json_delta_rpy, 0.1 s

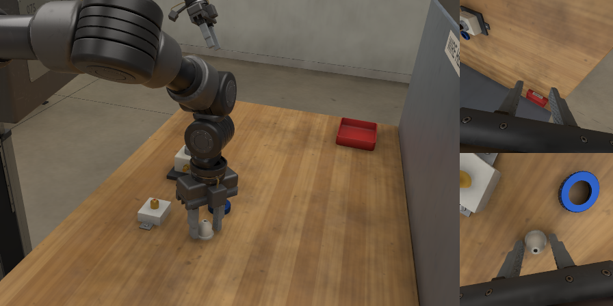R 518 -223 18, 0 0 -100, 78 62 0, 44. L 443 428 215, 46 -42 -78, 23 91 -35, 45. Base. Camera 603 -946 575, -6 88 -47, 99 10 6

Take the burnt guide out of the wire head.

{"left": {"position": {"x": 1.5, "y": -9.6, "z": -9.4}, "rotation": {"roll": -3.0, "pitch": 0.5, "yaw": -0.8}}}
